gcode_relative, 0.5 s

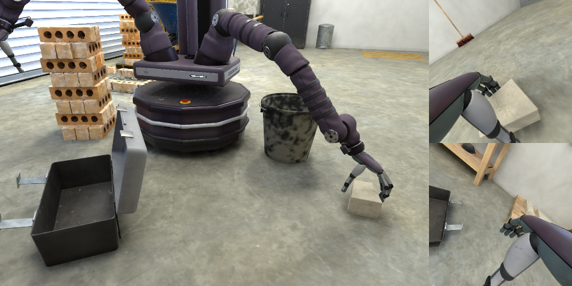R 628 -450 428, 0 0 -100, 100 0 0, 114, tips 15 -24 137, 21 109 141, 4 109 141, -13 110 136, -28 111 118. L 396 813 55, 16 -1 -99, -12 -99 0, 104, tips 15 18 139, 21 -102 141, 4 -101 141, -13 -102 136, -27 -104 121. Camera 1350 582 649, -85 -29 -43, -32 95 0

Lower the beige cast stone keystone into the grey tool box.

T1 G91 G1 X0.0 Y0.1 Z0.0
T2 G91 G1 X5.6 Y1.4 Z0.0 A0.0 B0.0 C0.0 S104.5
